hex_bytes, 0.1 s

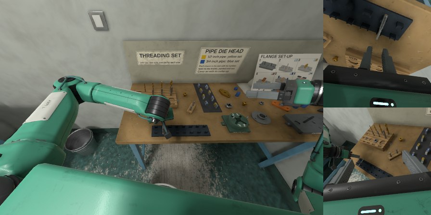R 333 242 311, -68 41 60, 72 22 66, 110. L -1 459 338, 5 90 43, -98 12 -13, 22. Base. Head 9 47. Camera 1412, 0 73 68, 100 0 0

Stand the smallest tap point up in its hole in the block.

8008008008008008000008577F284D7D17C286FCBC800800800800800
